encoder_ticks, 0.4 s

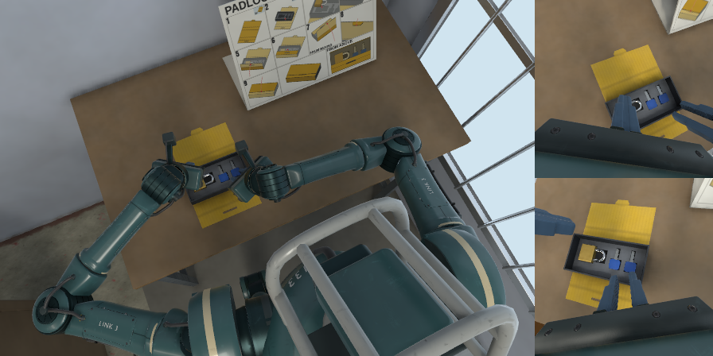R joints 69 7 -83 107 -136 84 63, 407 113 63, 41 30 -86, 55 -83 -3, 19. L joints 51 64 -53 125 -117 74 31, 453 230 90, 44 -20 -87, -42 -91 -1, 0. Torso joints 396. Base. Camera 103 127 1030, 28 -8 -96, -24 -97 1
2828,2126,1099,3262,504,3005,2764,19,2630,2781,1440,3474,711,2894,2395,0,396,0,0,2048

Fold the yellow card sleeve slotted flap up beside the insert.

2835,2236,1075,3347,601,2814,2492,13,2611,2786,1429,3483,695,2887,2403,0,396,0,0,2048
